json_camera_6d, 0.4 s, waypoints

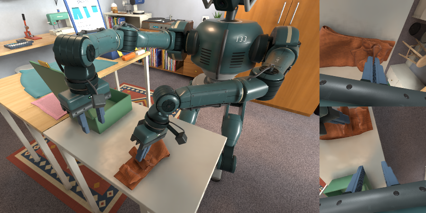R -188 49 472, -7 78 62, -60 47 -65, 41. L -59 155 521, -36 83 42, -57 16 -81, 3. Base. Camera 482, -1 -82 -58
{"right": {"position": [-0.188, 0.049, 0.472], "rotation": [0.796, 0.420, -0.436, -0.602, 0.468, -0.648], "gripper": 0.041}, "left": {"position": [-0.059, 0.155, 0.521], "rotation": [0.738, 0.531, -0.417, -0.570, 0.161, -0.805], "gripper": 0.003}, "base": [0.000, 0.000, 0.000]}

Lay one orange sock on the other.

{"right": {"position": [-0.188, 0.049, 0.472], "rotation": [0.796, 0.420, -0.436, -0.602, 0.468, -0.648], "gripper": 0.041}, "left": {"position": [-0.043, 0.153, 0.555], "rotation": [0.774, 0.501, -0.388, -0.554, 0.239, -0.797], "gripper": 0.000}, "base": [0.000, 0.000, 0.000]}
